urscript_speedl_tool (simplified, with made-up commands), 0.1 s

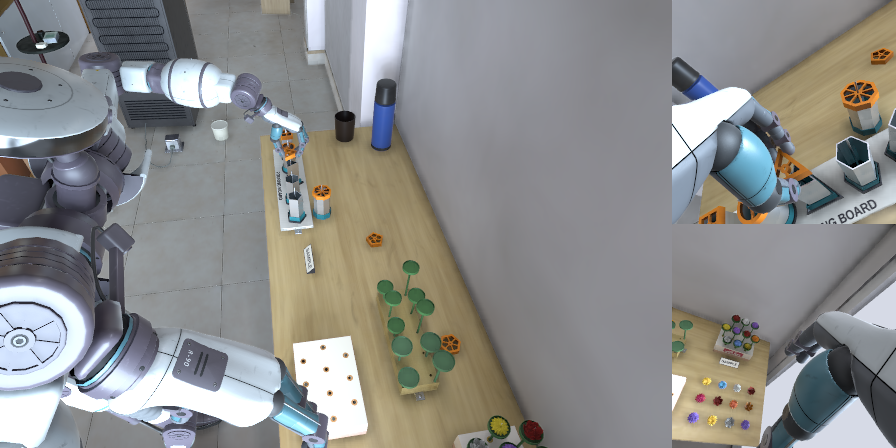R -93 485 177, 0 100 0, 99 0 -12, 119, tips 21 -14 152, 30 130 154, 6 130 155. L -151 927 1232, 1 100 -2, -99 1 -15, 31, tips 22 -30 153, 34 -82 155, 8 -81 155. Base. Camera 1931, 0 72 69, 100 0 0

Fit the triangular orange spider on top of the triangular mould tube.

right: speedl(in_tool([0.000, 0.000, 0.000, 0.00, 0.00, 0.00]), a=5)
right: rq_move(0)
right: set_thumb([0.000, 0.000, 0.000])
right: set_index([0.000, 0.000, 0.000])
right: set_middle([0.000, 0.000, 0.000])
left: speedl(in_tool([-0.001, -0.001, 0.078, 0.00, 0.00, 0.00]), a=5)
left: rq_move(220)
left: set_thumb([0.000, 0.000, 0.000])
left: set_index([0.000, 0.000, 0.000])
left: set_middle([0.000, 0.000, 0.000])
set_base([0.000, 0.000, 0.00])
